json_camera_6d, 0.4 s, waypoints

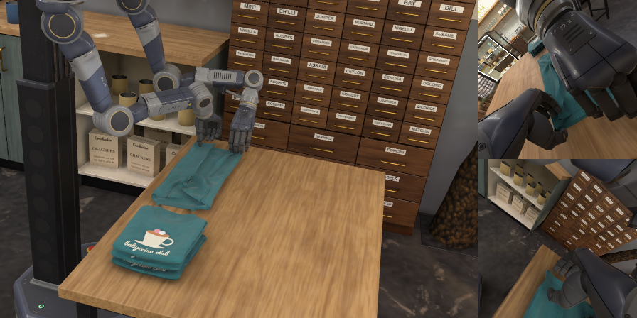R -127 -68 1948, -9 89 45, 26 -42 87, 34, tips 15 22 124, 21 71 126, 4 72 125, -13 72 122, -28 74 109. L -11 -42 1922, -9 90 43, 25 -40 88, 34, tips 15 -23 124, 21 -72 125, 4 -71 125, -13 -72 122, -28 -74 109. Base. Camera 1642, 9 -89 -44
{"right": {"position": [-0.127, -0.068, 1.948], "rotation": [-0.961, -0.197, 0.194, 0.262, -0.418, 0.870], "gripper": 0.034, "thumb": [0.015, 0.022, 0.124], "index": [0.021, 0.071, 0.126], "middle": [0.004, 0.072, 0.125], "ring": [-0.013, 0.072, 0.122], "little": [-0.028, 0.074, 0.109]}, "left": {"position": [-0.011, -0.042, 1.922], "rotation": [-0.964, -0.190, 0.186, 0.249, -0.395, 0.884], "gripper": 0.034, "thumb": [0.015, -0.023, 0.124], "index": [0.021, -0.072, 0.125], "middle": [0.004, -0.071, 0.125], "ring": [-0.013, -0.072, 0.122], "little": [-0.028, -0.074, 0.109]}, "base": [0.000, 0.000, 0.000]}

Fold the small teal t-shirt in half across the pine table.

{"right": {"position": [-0.128, -0.066, 1.949], "rotation": [-0.961, -0.192, 0.201, 0.266, -0.421, 0.867], "gripper": 0.035, "thumb": [0.015, 0.022, 0.124], "index": [0.021, 0.072, 0.126], "middle": [0.004, 0.073, 0.125], "ring": [-0.013, 0.073, 0.122], "little": [-0.028, 0.075, 0.109]}, "left": {"position": [-0.011, -0.041, 1.922], "rotation": [-0.964, -0.191, 0.186, 0.249, -0.395, 0.884], "gripper": 0.034, "thumb": [0.015, -0.022, 0.124], "index": [0.021, -0.072, 0.125], "middle": [0.004, -0.071, 0.125], "ring": [-0.013, -0.073, 0.122], "little": [-0.028, -0.074, 0.109]}, "base": [0.000, -0.001, 0.000]}
